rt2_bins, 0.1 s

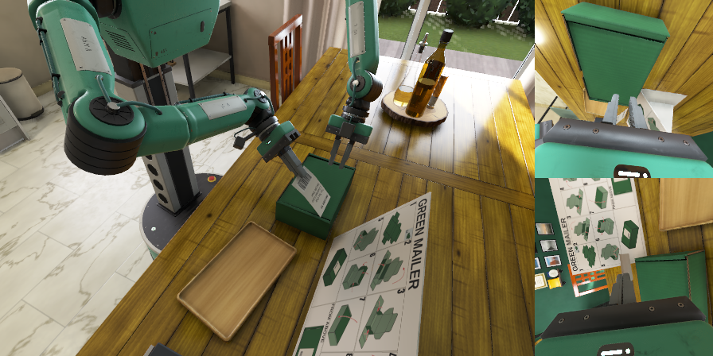R 604 -110 189, 83 -16 -53, -54 -7 -84, 0. L 650 18 153, 3 -50 -86, 99 10 -3, 20. Base. Camera 823 -590 688, -39 59 -70, 83 56 1

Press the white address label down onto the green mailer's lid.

0 129 146 127 128 128 128 254 128 128 128 128 128 128 210 128 128 128
